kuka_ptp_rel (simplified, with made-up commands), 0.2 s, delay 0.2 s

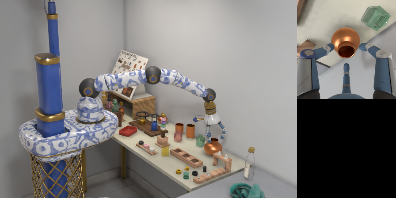R joints 37 71 11 47 -11 53 -43, 631 -363 97, 15 -8 -98, 96 27 12, 71, tips 0 -43 146, 38 22 146, -38 22 147. Torso joints 494. Base. Camera -832 -1779 996, 55 77 -32, 82 -58 1

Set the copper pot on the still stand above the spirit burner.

PTP_REL {A1 0.02, A2 0.10, A3 -0.04, A4 0.34, A5 -0.02, A6 -0.43, A7 0.04}
GRIP(57.3)
SET_thumb({thumb_x 0.0, thumb_y 3.0, thumb_z 0.0})
SET_index({index_x -2.0, index_y -0.2, index_z 0.0})
SET_middle({middle_x 3.2, middle_y -0.7, middle_z 0.0})
